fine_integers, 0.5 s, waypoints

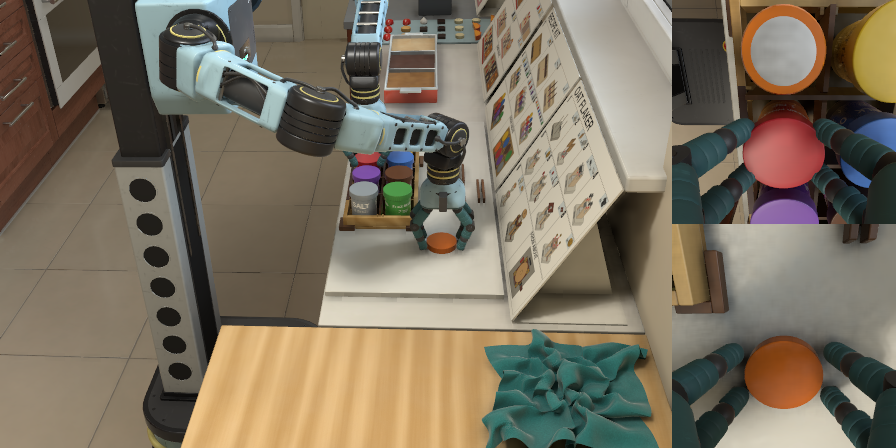R 504 -198 788, 0 0 -100, 100 0 0, 55, tips 18 -36 131, 19 36 131, -19 36 131, -19 -35 131. L 349 31 843, 1 -1 -100, 100 0 1, 39, tips 19 27 130, 19 -28 130, -19 -27 130, -19 27 130. Base. Camera 480 -1524 1673, -11 84 -54, 99 10 -5
50437,-19841,78845,-22185,-22221,78,5516,1821,-3574,13106,1857,3562,13102,-1857,3578,13118,-1857,-3521,13135,34911,3149,84264,22204,22115,3,3904,1888,2717,13030,1857,-2807,13039,-1857,-2730,13033,-1857,2733,13048,0,0,0

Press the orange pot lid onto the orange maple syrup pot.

50401,-19887,78659,-22261,-22103,-51,2852,1872,-2829,13113,1857,2825,13110,-1857,2879,13126,-1857,-2688,13142,34917,3211,84207,22220,22134,21,4954,1932,3223,13060,1857,-3381,13067,-1857,-3295,13071,-1857,3250,13074,-12,6,1
